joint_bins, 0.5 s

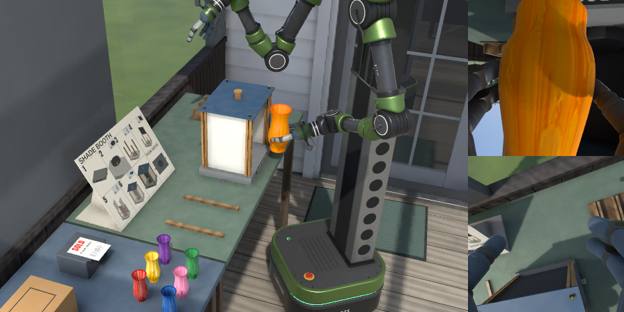R joints 13 18 136 25 -101 132, 555 -303 1288, 41 -25 -88, -72 -68 -15, 80, tips 0 -49 146, 12 48 146, -12 48 147. L joints -80 -35 105 -77 -67 -3, 282 -12 951, 56 -71 -44, 78 62 0, 76, tips 0 48 145, 12 -47 147, -12 -45 146. Torso joints 790. Base. Camera 1023 1828 2123, -24 -80 -54, -96 28 1

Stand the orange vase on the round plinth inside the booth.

128 128 128 128 128 128 163 128 128 128 128 128 128 128 128 128 141 127 130 129 131 125 124 128 128 128 128 128 128 128 128 128 128 128 128 128
